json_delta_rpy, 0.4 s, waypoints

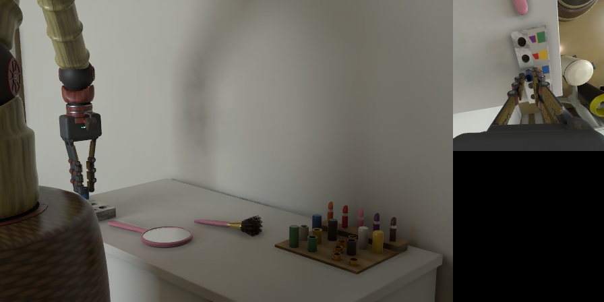R 483 489 68, 0 -1 -100, -99 16 -1, 18. Base. Camera -308 -874 477, 67 71 -21, 73 -69 -1

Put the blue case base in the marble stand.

{"arm": {"position": {"x": 0.7, "y": 0.2, "z": -5.8}, "rotation": {"roll": 0.2, "pitch": 0.1, "yaw": 4.8}, "grip": 0.06}, "base": {"forward": -0.1, "left": 0.6, "turn_left": 0.0}}
